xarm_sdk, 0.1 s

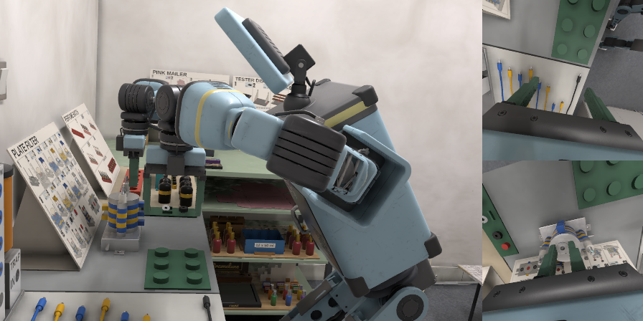R 535 -19 162, -1 0 -100, 0 100 0, 23. L 441 273 186, 0 0 -100, -100 1 0, 88. Base. Camera 467 1206 484, -16 -97 -20, -99 14 9
right.set_servo_cartesian([534.7, -19.4, 162.3, -179.8, -0.4, -180.0])
right.set_gripper_position(177)
left.set_servo_cartesian([440.7, 273.0, 185.9, -180.0, 0.2, -90.4])
left.set_gripper_position(684)
base.move(0.0, 0.0, 0.0)

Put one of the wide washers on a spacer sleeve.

right.set_servo_cartesian([551.3, 19.0, 180.9, -180.0, 0.0, -180.0])
right.set_gripper_position(122)
left.set_servo_cartesian([440.5, 272.9, 185.6, -180.0, 0.2, -90.4])
base.move(0.0, 0.1, 0.0)
